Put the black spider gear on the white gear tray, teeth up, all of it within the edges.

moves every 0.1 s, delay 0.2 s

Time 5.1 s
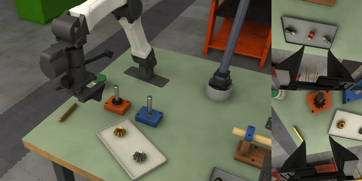C537 R465640426502600501581499442075 L585641341500600502582501443075

hold
R503500502497499502500
R507499504493497505500
R516501512489495508500
R525501521485493511487
R532504525482491513500
R536511526481490514500
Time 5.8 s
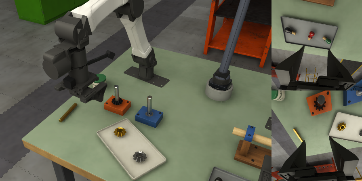C537 R467641428501600500582499442075 L585641341500600502582501443075

R532520523482490513500
R525527517484491512500
R516529510487494510500
R507525502491497507500
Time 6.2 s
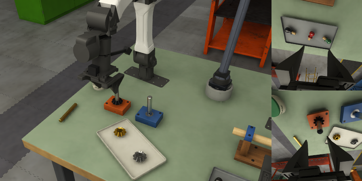C537 R480644439493599486586499449062 L585641341500600502582501443075

R501519496
R497512492495500504500
R497507493
R498504495498501502500
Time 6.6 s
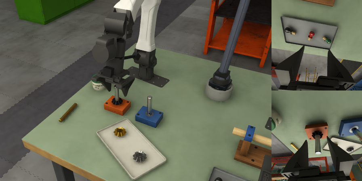C537 R485652445489597479588500453062 L585641341500600502582501443075

hold
hold
R500503499
R499509498499500499500
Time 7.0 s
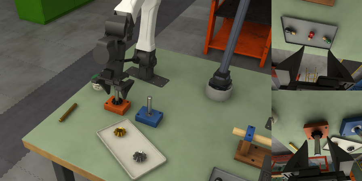C537 R485653443488596476588500453062 L585641341500600502582501443075

R498516497498499497500
R498522498499499496500
R500525499
R500521499500499497500
R501516499
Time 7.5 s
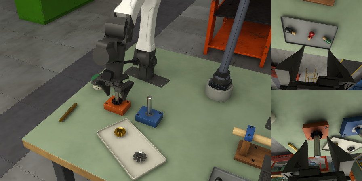C537 R484656442489596475588498453062 L585641341500600502582501443075

hold
hold
R500507499499499499460
R500507499499499499460
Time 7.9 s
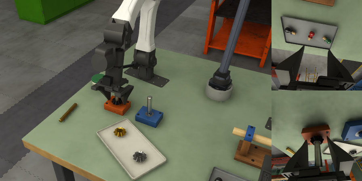C537 R484660443491597476588497453062 L585641341500600502582501443075

R499507500499500500460
R500507500500500499490
R499507500500500499490
R499507500500500499490
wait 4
R500496501500500500500
R500485502
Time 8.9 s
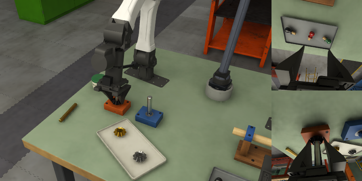C537 R484660442491597475588496453041 L585641341500600502582501443075

R500474503
R501462504
R501453504
R501448505
R501446505
R501448503
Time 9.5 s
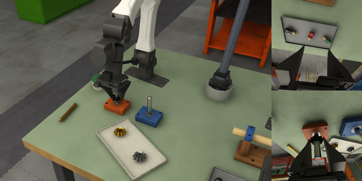C537 R484654442491597476588496453041 L585641341500600502582501443075

R503455496501499499500
R505463484501497499500
R505476464500495500500
R507490447500493500500
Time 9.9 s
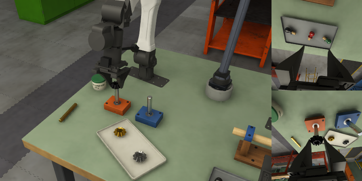C537 R484640442491597476589496454041 L585641341500600502582501443075

R509504435500491501500
R510513428499491501500
R510520425497489502500
R510527424496488502500
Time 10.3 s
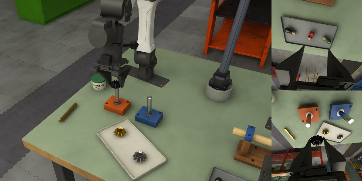C537 R486635430494597475592496461041 L585641341500600502582501443075

R509534427496488502500
R509539431496488501500
R507542440496489501500
R506541451496490501500
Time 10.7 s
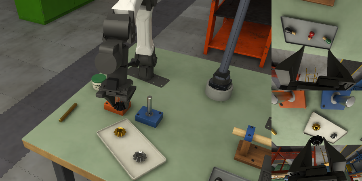C537 R490642411497597475596496472041 L585641341500600502582501443075

R505533463497493501500
R503524472497496501500
R502514477496498501500
R501506482496499501500
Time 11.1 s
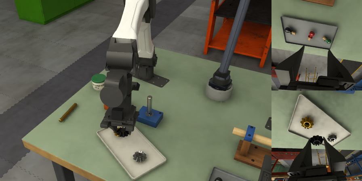C537 R493656398499597476598496480041 L585641341500600502582501443075

hold
hold
hold
R501501491
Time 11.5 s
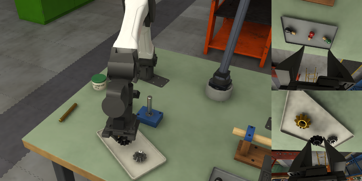C537 R493659395499597475598496481041 L585641341500600502582501443075

R501503492
R499510495499500500500
R497519499499500499500
R497524501
R498528504
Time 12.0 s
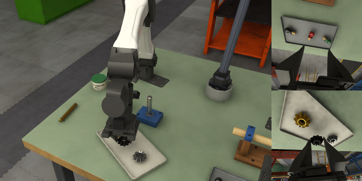C537 R493659394499596473598496481041 L585641341500600502582501443075

R499525503
R498518500
R498513498
hold
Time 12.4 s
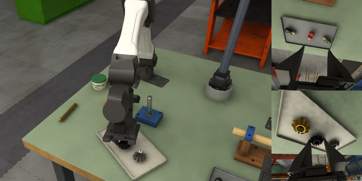C537 R493665395499597474598496481041 L585641341500600502582501443075

hold
R498510498500499499511
hold
hold
hold
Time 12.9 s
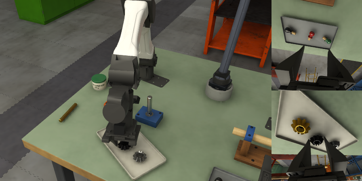C537 R492665395499596473598496481051 L585641341500600502582501443075

R499501501
R499486503501500499500
R499468506
R500449508
R499434507500500500523
R499425507498500500500
R500428507
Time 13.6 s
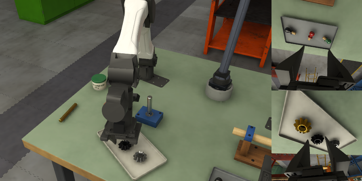C537 R492662396499597476598496481052 L585641341500600502582501443075

R500442510499500500500
R501461512500500500500
R501478513
R501487511502500499500
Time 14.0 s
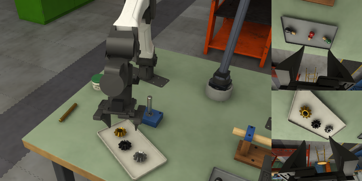C537 R492642394498596471598496481075 L585641341500600502582501443075

hold
hold
hold
hold
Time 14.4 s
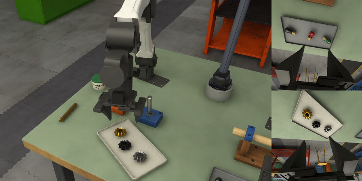C537 R492640397499596473598496481075 L585641341500600502582501443075

hold
hold
hold
hold
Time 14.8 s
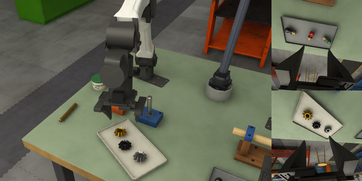C537 R493639398499597474598496481075 L585641341500600502582501443075

hold
hold
hold
hold
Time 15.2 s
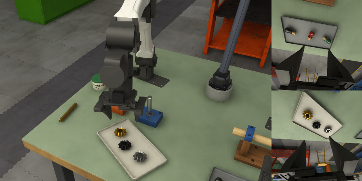C537 R493639398499597475598496481075 L585641341500600502582501443075

done
